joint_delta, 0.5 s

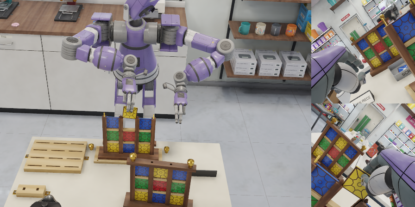R joints 117 24 -102 115 34 -84 93, 537 1 292, 39 -6 -92, 92 9 38, 0, tips 21 66 112, 21 77 126, 5 77 125, -10 38 59. L joints 106 71 -120 134 -9 -62 104, 476 233 188, 50 0 -87, -87 0 -50, 19, tips 20 -63 113, 21 -97 126, 4 -97 125, -10 -38 59. Torso joints 491. Base. Camera 2001 85 1367, -81 2 -58, -1 100 5

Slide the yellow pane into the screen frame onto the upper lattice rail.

R492507500506489505510501t501504497i500492499m500497499r500500500 L500500500500500500500501t500501500m500500500r500500500 B500500500
